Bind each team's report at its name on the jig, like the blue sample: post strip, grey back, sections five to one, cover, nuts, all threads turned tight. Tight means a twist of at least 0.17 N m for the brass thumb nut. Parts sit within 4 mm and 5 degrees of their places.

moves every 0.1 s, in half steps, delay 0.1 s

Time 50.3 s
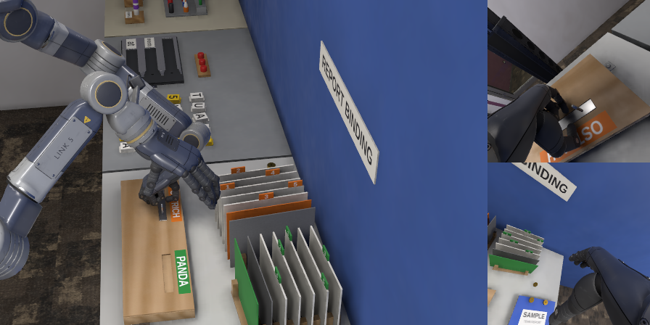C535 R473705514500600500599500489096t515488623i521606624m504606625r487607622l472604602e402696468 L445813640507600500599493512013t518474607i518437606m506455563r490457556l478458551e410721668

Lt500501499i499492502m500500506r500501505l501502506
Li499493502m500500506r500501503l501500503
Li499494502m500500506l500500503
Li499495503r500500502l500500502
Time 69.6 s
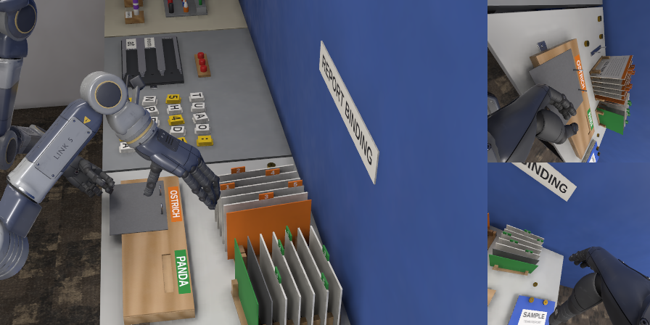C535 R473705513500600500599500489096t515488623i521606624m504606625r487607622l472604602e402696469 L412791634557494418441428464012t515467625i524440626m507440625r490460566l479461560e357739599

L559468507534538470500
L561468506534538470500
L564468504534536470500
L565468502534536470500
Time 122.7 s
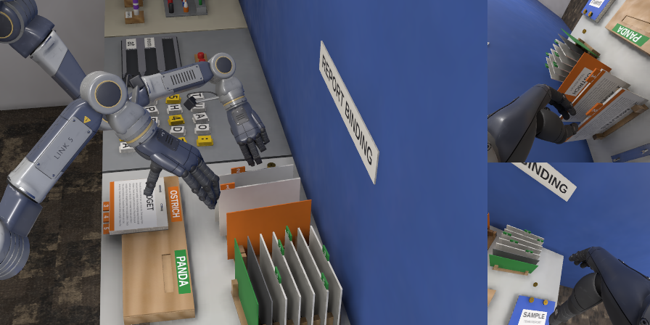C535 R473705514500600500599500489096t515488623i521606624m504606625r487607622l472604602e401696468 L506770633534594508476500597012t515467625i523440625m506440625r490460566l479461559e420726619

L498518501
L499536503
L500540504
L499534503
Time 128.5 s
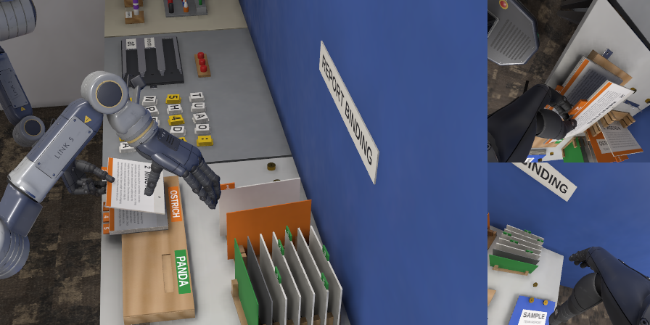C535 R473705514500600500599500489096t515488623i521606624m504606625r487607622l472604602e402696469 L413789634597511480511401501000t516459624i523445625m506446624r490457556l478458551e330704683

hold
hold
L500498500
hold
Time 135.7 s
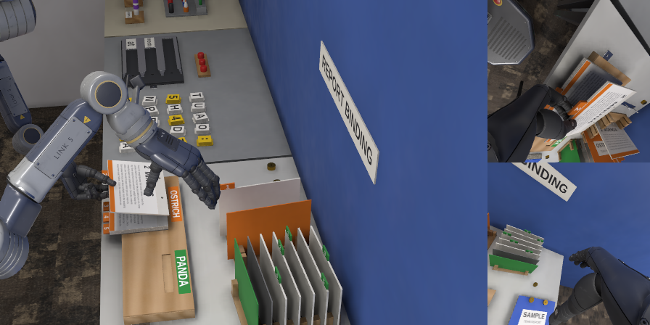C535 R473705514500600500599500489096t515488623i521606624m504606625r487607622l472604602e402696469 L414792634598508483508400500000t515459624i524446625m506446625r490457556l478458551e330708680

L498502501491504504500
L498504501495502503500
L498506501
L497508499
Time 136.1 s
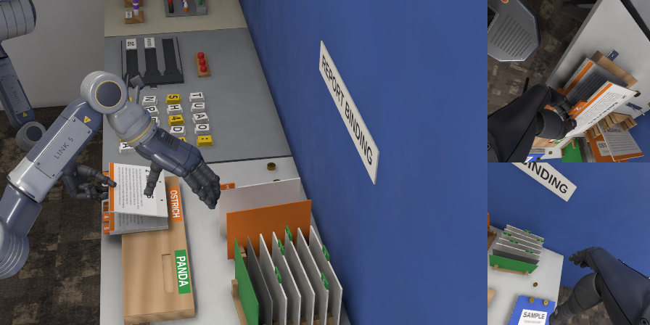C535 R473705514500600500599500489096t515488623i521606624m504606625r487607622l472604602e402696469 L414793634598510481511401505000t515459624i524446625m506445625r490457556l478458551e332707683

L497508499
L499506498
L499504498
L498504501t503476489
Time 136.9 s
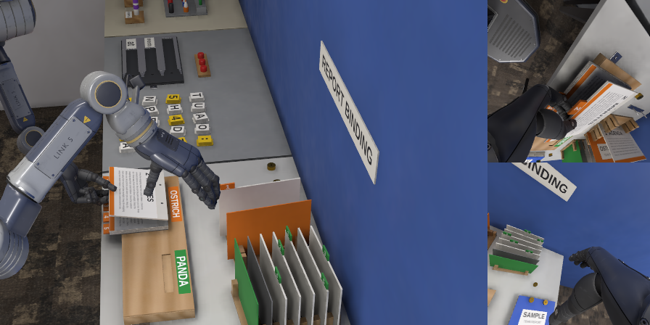C535 R473705514500600500599500489096t515488623i521606624m504606625r487607622l472604602e402696469 L414797634598509480511401505000t515459624i524446625m506445625r490457556l478458551e334709683

hold
hold
Lt502482492i498509496m500506497
Lt501494498i499503499m500502499
Lt500501500i500499500m500499500
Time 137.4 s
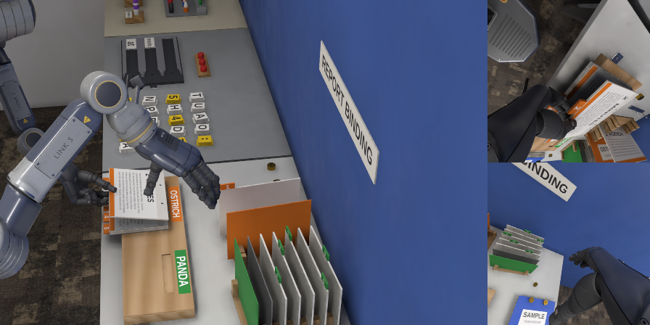C535 R473705514500600500599500489096t515488623i521606624m504606625r487607622l472604602e402696469 L414797633598509481511401505000t515459624i524446625m506445625r490457556l478458551e334709682

L498500501t500502500i500498500m500498500
Lt500503500i500497500m500497500
Lt500503500i500496500m500496500
Lt500503500
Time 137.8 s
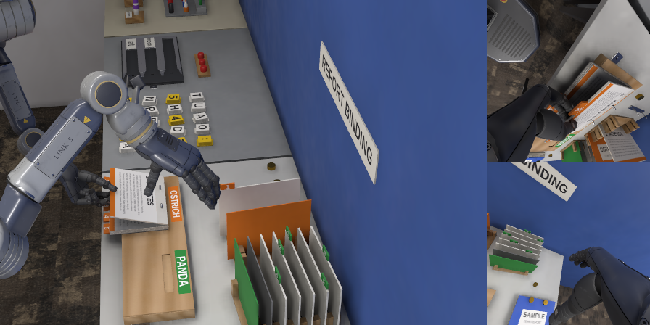C535 R473705514500600500599500489096t515488623i521606624m504606625r487607622l472604602e402696469 L414797634598509481511401505004t516462624i525443625m506443625r490457556l478458551e334709682

hold
L496498500
L493498499
L490500498
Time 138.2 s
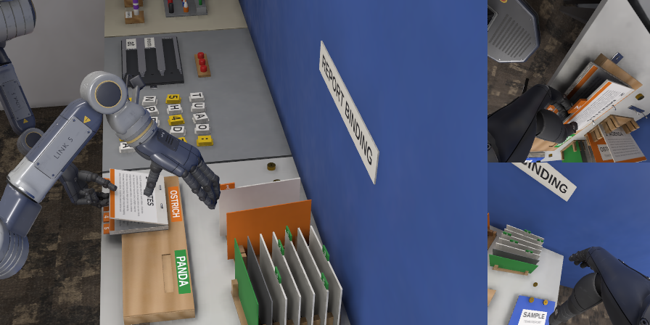C535 R473705514500600500599500489096t515488623i521606624m504606625r487607622l472604602e402696469 L414797634598509481511401505010t515465624i525439625m506440625r490457556l478458551e334709682

L486504498
L479506499
L474504497
L466504494
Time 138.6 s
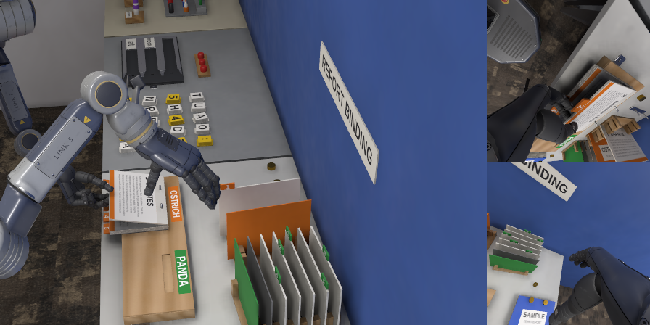C535 R473705514500600500599500489096t515488623i521606624m504606625r487607622l472604602e402696469 L411798633598509481511401505010t515465624i525439625m506440625r490457556l478458551e334709683

L459502493m500501500
L456498492500498500500t500501500i500502500
L467488492496484502500r500502503l500501502
L484476490493470504500i499501500r500501503l500502505
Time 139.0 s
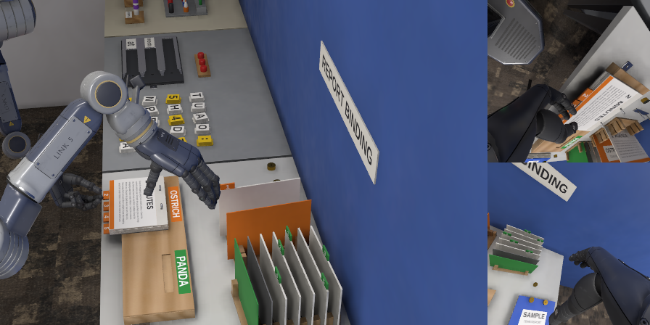C535 R473705514500600500599500489096t515488623i521606624m504606625r487607622l472604602e402696469 L403798632598509481511401505010t515465624i525440625m506440625r490457556l478458551e333708683

L512460488488458503500i499500500r500502507l500501504
L538448486483452506500t500501500m500499500r500501504
L564442485478452506500l501501503
L585442487478456504500r500500502e500542458
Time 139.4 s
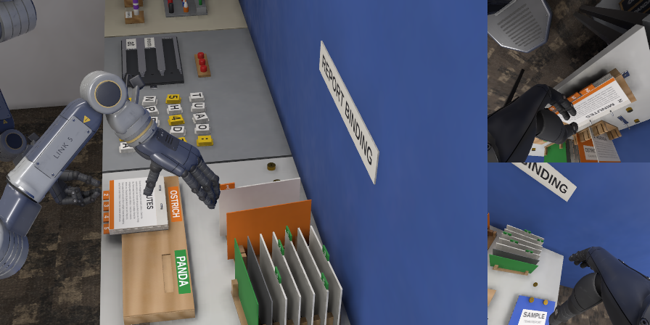C535 R473705514500600500599500489096t515488623i521606624m504606625r487607622l472604602e402696469 L405791631599513509511402517010t515466624i524441626m506440625r490459562l478460556e321708672

L595446489475462503500l501501503
L599452489473468504500r500500502
L600454491473470504500r500500502l500500502
L601456489473472504500l500500501
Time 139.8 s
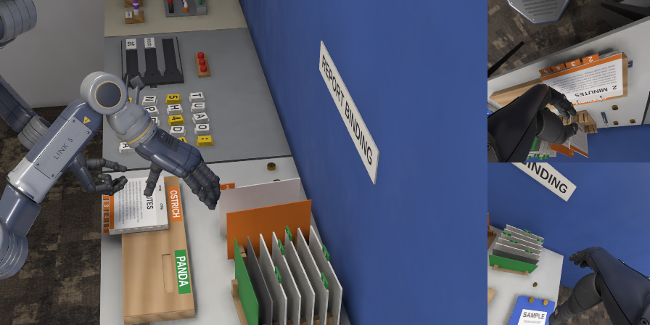C535 R473705513500600500599500489096t515488623i521606624m504606625r487607622l472604602e402696469 L426779629592520535506407537011t515466624i524440626m506440625r490459564l479461559e326720664

L603458488471474505500
L605460487470476503500r500501501
L605464487469476504500
L606466489468476507500
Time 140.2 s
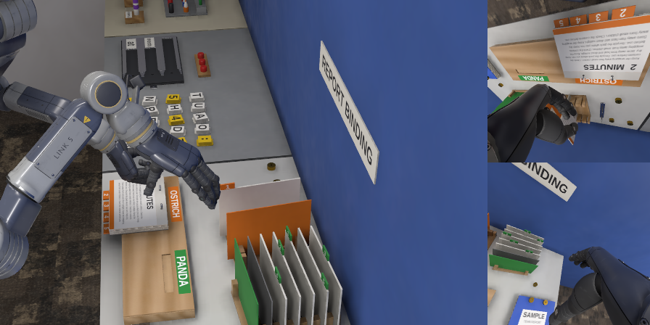C535 R473705514500600500599500489096t515488623i521606624m504606625r487607622l472604602e402696469 L448770627582532547499418557011t515466624i524440626m506440625r490459565l479461560e342736652

L608468490468478507500
L608472490466480508500
L607478490462480509500
L607480490461478510500
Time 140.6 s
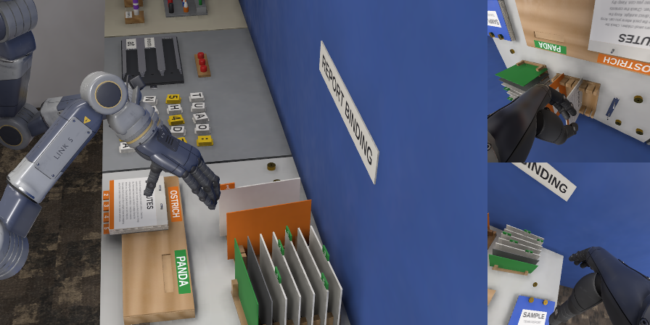C535 R473705513500600500599500489096t515488623i521606624m504606625r487607622l472604602e402696468 L472764624571549550493434574011t515466624i524440626m506440625r490460566l479461560e366746630

L602484490459480511500
L598490490455480513500
L589500495452482516500
L578508495451482519500
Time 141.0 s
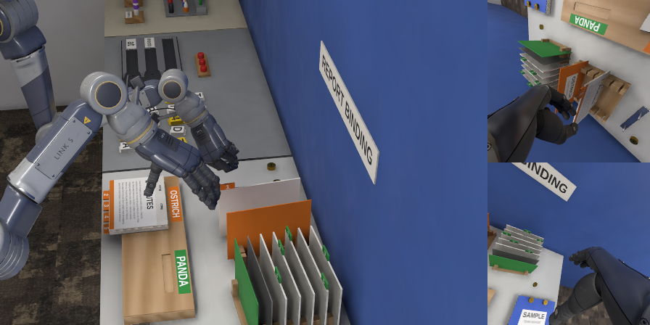C535 R473705513500600500599500489096t515488623i521606624m504606625r487607622l472604602e401696468 L495763622558570542485459590011t515466624i524440626m506440625r490460566l479461560e394741615

L562518499452484521500
L545524500453488523500
L523524502462490518500
L508520503473494513500
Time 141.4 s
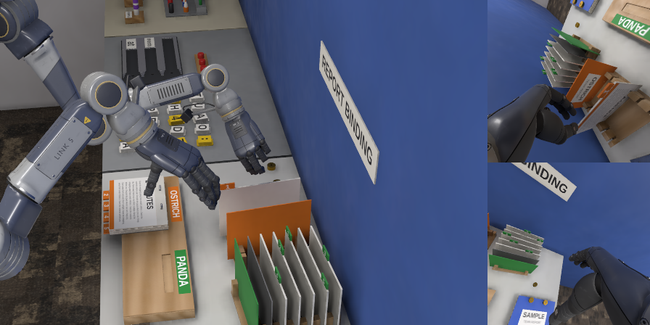C535 R473705513500600500599500489096t515488623i521606624m504606625r487607622l472604602e401696468 L509767620540589519478490597011t515466624i524440626m506440625r490460566l479461560e414730615

L500512500486498507500
L498502501
L496500500500500500500
hold
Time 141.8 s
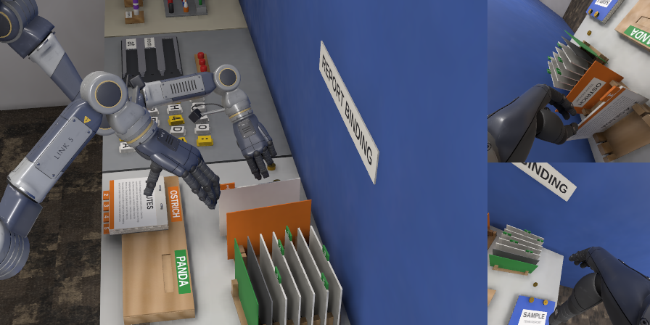C535 R473705514500600500599500489096t515488623i521606624m504606625r487607622l472604602e401696468 L510770620534594508476501597011t515466624i524440626m506440625r490460566l479461560e418728617

hold
hold
L498516501
L498532501501500502500
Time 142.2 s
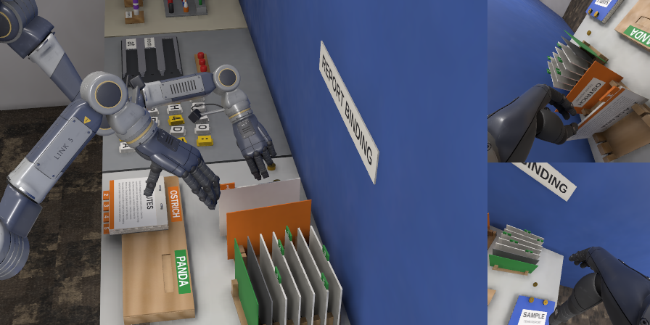C535 R473705513500600500599500489096t515488623i521606624m504606625r487607622l472604602e401696468 L510771619534594508475500597011t515466624i524440626m506440625r490460566l479461560e418728617

L498538501
L498534501
L496528500
L496520500
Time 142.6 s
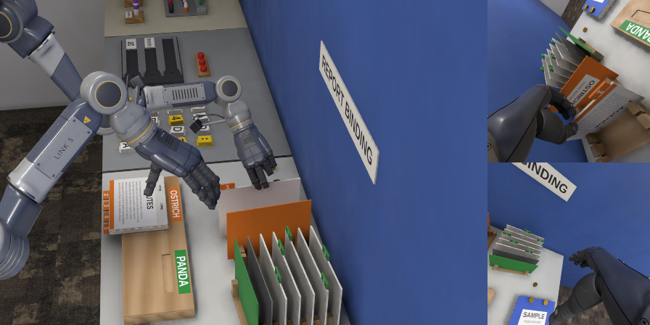C535 R473705514500600500599500489096t515488623i521606624m504606625r487607622l472604602e401696468 L510779619533594508476500597011t515466624i524440626m506440625r490460566l479461560e418728618

L498514501
L498508501
hold
hold
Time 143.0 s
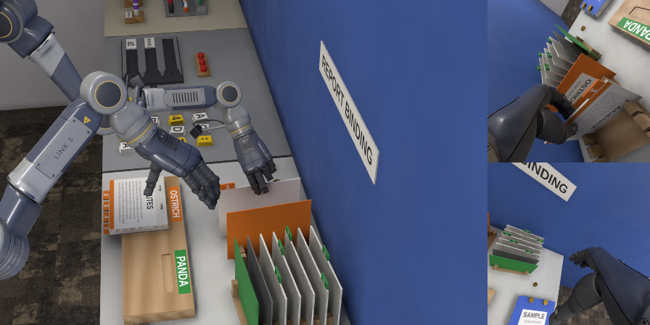C535 R473705514500600500599500489096t515488623i521606624m504606625r487607622l472604602e401696468 L510782619533594509475500597011t515466624i524440626m506440625r490460566l479461560e418728618

hold
hold
hold
L496496502
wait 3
Lt500495500i500506500m500505500
hold
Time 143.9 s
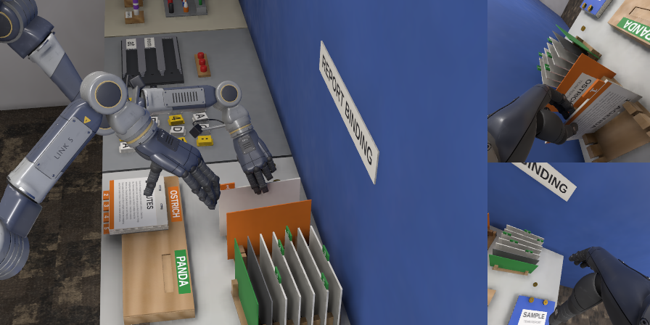C535 R473705514500600500599500489096t515488623i521606624m504606625r487607622l472604602e401696468 L510781619533594509475500597011t515466624i524440626m506440625r490460566l479461560e417729618

Li500506500m500505500
Lt500495500i500506500m500505500
Lt499500500i500501500m500505500
Lt500495498i499504498m500502499
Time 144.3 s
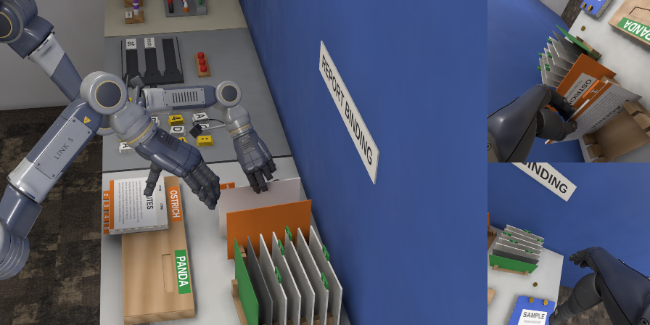C535 R473705513500600500599500489096t515488623i521606624m504606625r487607622l472604602e401696468 L510781619533594509475500597002t515462625i524446627m506446626r490460566l479461560e417729618

Lt501485494i498508496m499505496r500500498l500499498
Lt503476489i497511495m499508494r500500497l501500497
L498494501t503476490i497512495m499509495l501499497
L498488501r500500497l501499497
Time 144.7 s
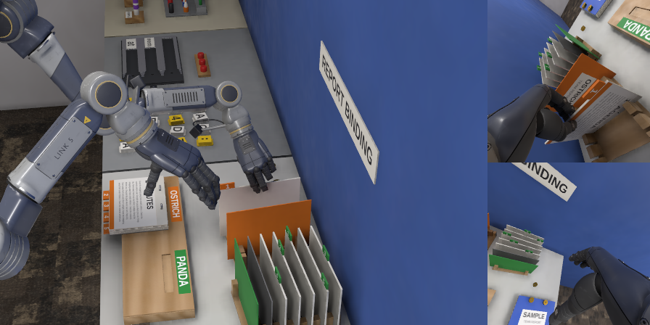C535 R473705514500600500599500489096t515488623i521606624m504606625r487607622l472604602e401696468 L510782619533594508475500597000t515461624i524447625m506447624r490460564l479461557e417729618

L498480501r500500497
L496470500l500500498e506494490
L496458500r500500497l500500498
L498446501
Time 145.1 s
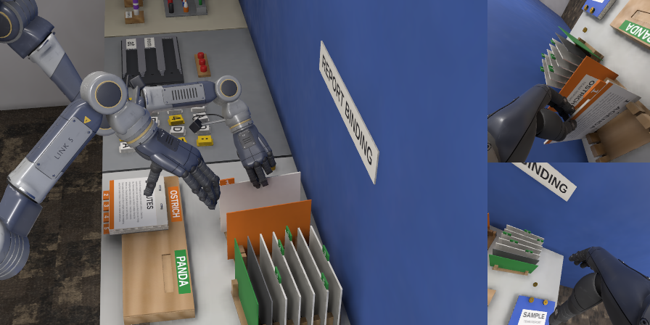C535 R473705514500600500599500489096t515488623i521606624m504606625r487607622l472604602e401696468 L510777619533594508476500597000t515460624i524447626m506447625r490460561l479460555e418728617

L498434501r500499497l500499498
L498424501
L498416501
L496408502i496513495m500510495r500499498l500499498
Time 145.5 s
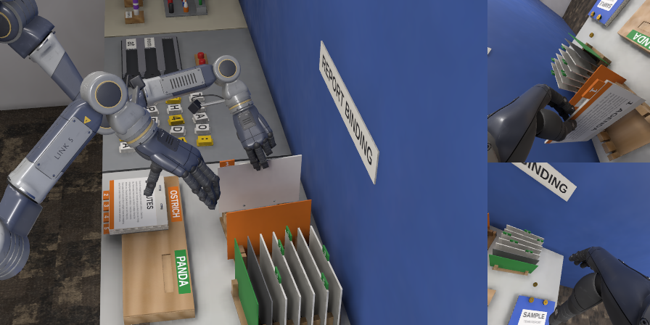C535 R473705514500600500599500489096t515488623i521606624m504606625r487607622l472604602e401696468 L510762619533594509475500597000t515460624i524447626m506446625r490459558l479459553e419727616

L493422499511502495500
L483454497528502484500e482512477
L467484496542504477500i497513494r499498499
L449504496550508475500
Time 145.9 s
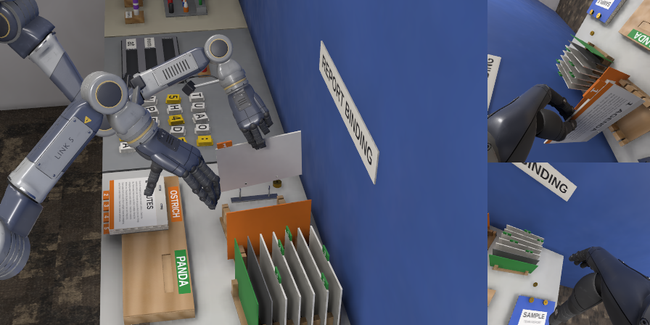C535 R473705514500600500599500489096t515488623i521606624m504606625r487607622l472604602e401696468 L508748620541589521476488596000t515460624i523447626m507446625r490459556l478458551e419726613

L435518498554514478500
L423532502553516481500
L413540504552518484500
L408546507548520485500
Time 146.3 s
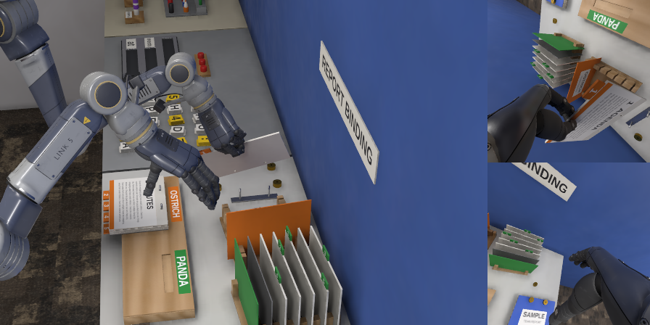C535 R473705513500600500599500489096t515488623i521606624m504606625r487607622l472604602e402696468 L494753620557567547481455587000t515460624i524447626m507446625r490457556l478458551e400739614

L404548509546520489500
L401548511543522492500
L398548514541524493500
L396548515539524494500
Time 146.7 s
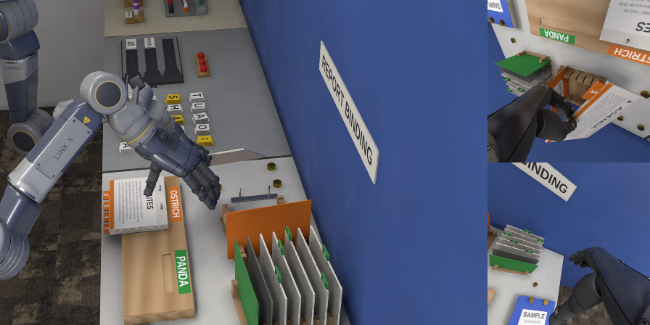C535 R473705513500600500599500489096t515488623i521606624m504606625r487607622l472604602e402696468 L474762622571544555490429569000t515460624i524447626m507446625r490457556l478458551e372746626

L396548515538524495500
L395546518538526495500e406458599
L394544520536530496500
L395542522537532498500
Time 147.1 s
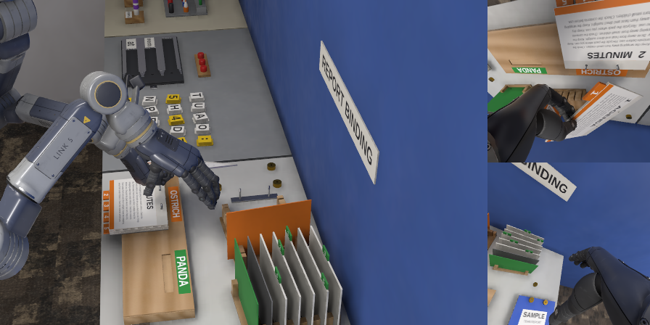C535 R473705513500600500599500489096t515488623i521606624m504606625r487607622l472604602e402696468 L451771625583525550498412547000t515461624i524447625m507447625r490457556l478458551e348741647

L395540522534534497500
L398538523532536498500
L403536525531540496500
L408534527529544495500
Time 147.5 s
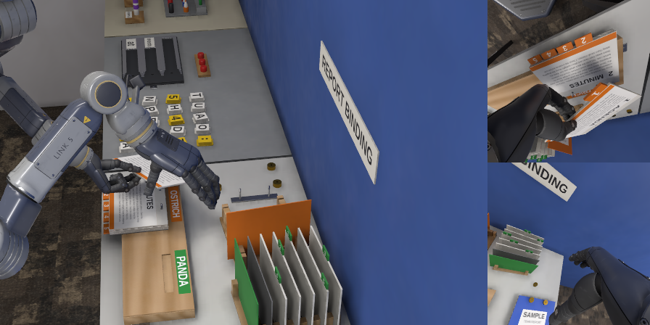C535 R473705514500600500599500489096t515488623i521606624m504606625r487607622l472604602e402696469 L430780629595513530505403523000t515461624i524447625m507447625r490457556l478458551e333725666

L419534526525548497500
L438532523520552495500e507438561
L460528519515548495500e525454557
L483522515509538496500
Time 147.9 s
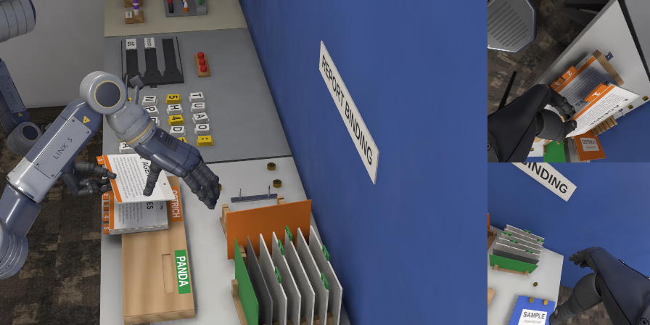C535 R473705514500600500599500489096t515488623i521606624m504606625r487607622l472604602e402696469 L414787633600507495507400504000t515461624i524447625m507447625r490457556l478458551e329709679

L497514508504524498500
L499506503502510499500
hold
Lt504477490i497512495m498509495
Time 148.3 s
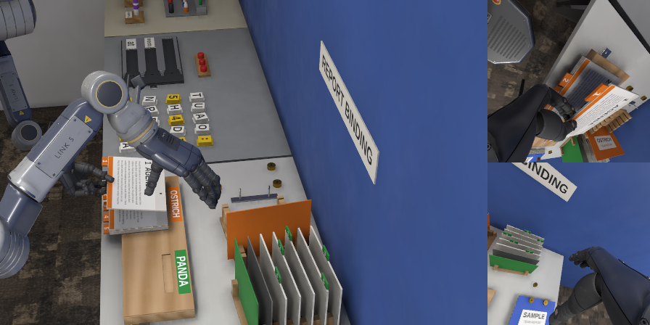C535 R473705514500600500599500489096t515488623i521606624m504606625r487607622l472604602e402696469 L413790634598506480506400500000t515461624i524447625m507447625r490457556l478458551e335705686

hold
hold
L500498500
L502498499499500498500
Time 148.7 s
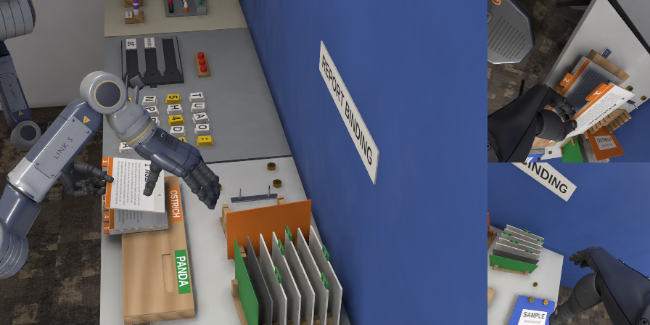C535 R473705514500600500599500489096t515488623i521606624m504606625r487607622l472604602e402696469 L413790634598506481506400500000t516461624i524447626m506447624r490457556l478458551e335705686

hold
hold
L497500499
hold
hold
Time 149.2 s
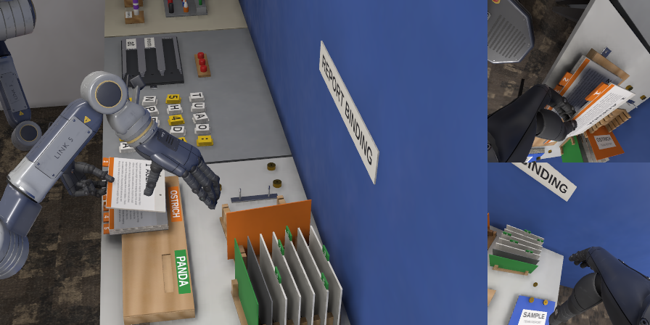C535 R473705514500600500599500489096t515488623i521606624m504606625r487607622l472604602e402696469 L413790634598506481506400501000t516461624i524447626m506447624r490457556l478458551e335705686

L497504499498498501500
L497510499497496504500t503477490m500508496
L497514499496494506500
L499514498495494504500
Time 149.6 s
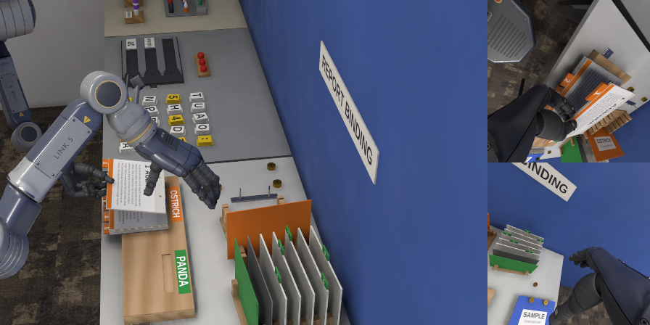C535 R473705514500600500599500489096t515488623i521606624m504606625r487607622l472604602e402696469 L413791633598507482507400502000t516461624i524447626m506447624r490457556l478458551e335706685

L496514497
L497514499
L498512501
L498510501
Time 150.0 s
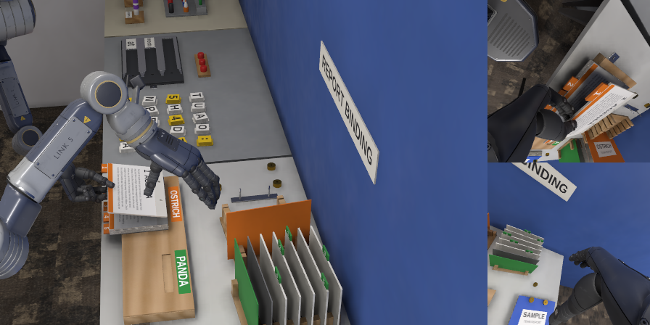C535 R473705514500600500599500489096t515488623i521606624m504606625r487607622l472604602e402696469 L413794633598509484509401504000t516461624i524447626m507447624r490457556l478458551e335708684

L497508499
L498506496
L498504501
L497504504
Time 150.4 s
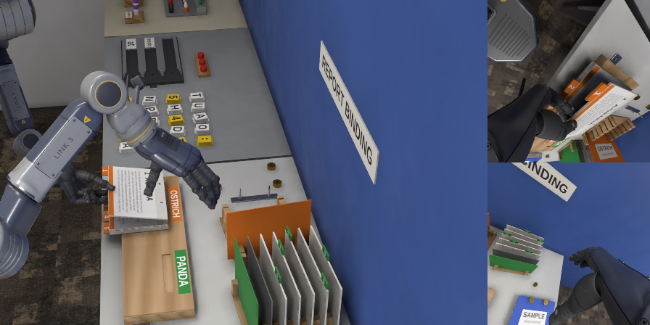C535 R473705514500600500599500489096t515488623i521606624m504606625r487607622l472604602e402696469 L413796633598509484509401504000t516461624i524447626m507447624r490457556l478458551e336710683

L496508502
L497510499
hold
hold
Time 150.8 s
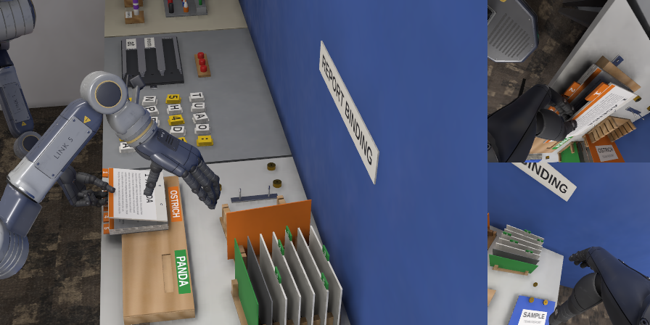C535 R473705514500600500599500489096t515488623i521606624m504606625r487607622l472604602e402696469 L413798633598509484509401504000t516461624i524447626m507447624r490457556l478458551e337711683

hold
L497500499501500502500t501488496i499506498m499504499
Lt499500500i500501500m500501500
Lt500502500i500499500m500499500
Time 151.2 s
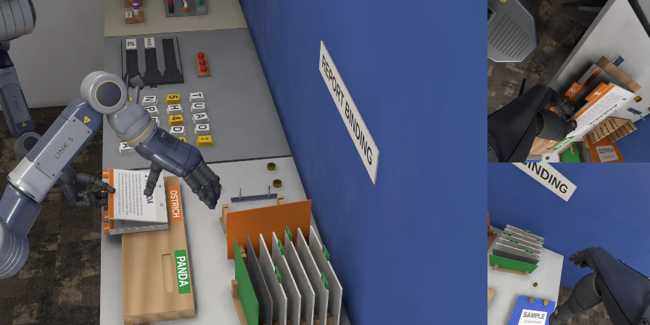C535 R473705514500600500599500489096t515488623i521606624m504606625r487607622l472604602e402696469 L413798633598509484510401504000t516461624i524447626m507447625r490457556l478458551e336711683

Lt500502500i500497500m500497500
Lt500503499i500496499m500496499
Lt500503500i500496500m500496500
Lt500502500i499497500
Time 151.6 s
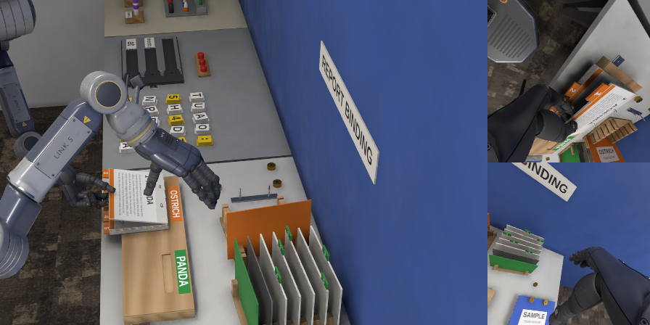C535 R473705514500600500599500489096t515488623i521606624m504606625r487607622l472604602e402696469 L413798633598509484510401504005t515464624i524444626m507444625r490457556l478458551e336711683

Lm501497500
L496500500
L491500500m501497500
L487502500
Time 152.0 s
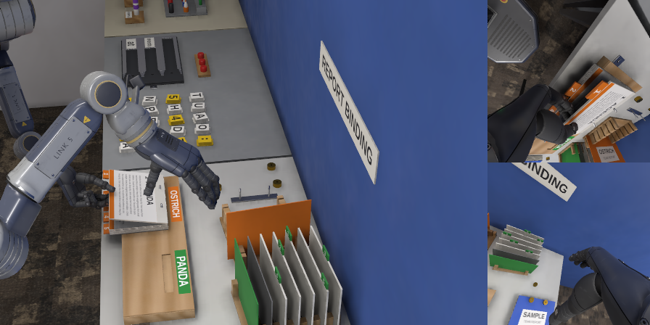C535 R473705514500600500599500489096t515488623i521606624m504606625r487607622l472604602e402696469 L413798633598510484510401504009t515466624i523441626m507443624r490457556l478458551e336711683

L484504499
L479504497
L471504496
L462504496m499501501
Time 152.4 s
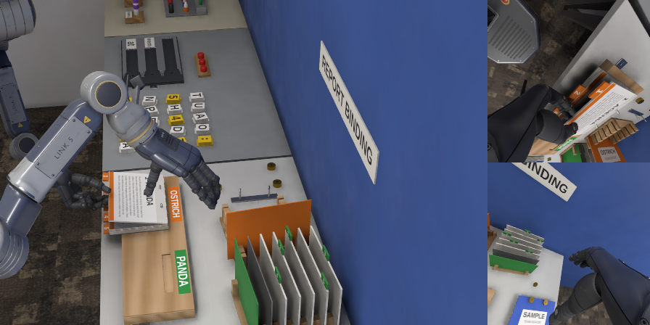C535 R473705514500600500599500489096t515488623i521606624m504606625r487607622l472604602e402696469 L409799633598510484510401504011t515466624i523440626m508440624r490457556l478458551e336711683

L457502494m499501500
L466494490498492501500i500499499r500501504l500501503
L486484485497476504500m499500500
L519474475493464508500r500502507l501502506
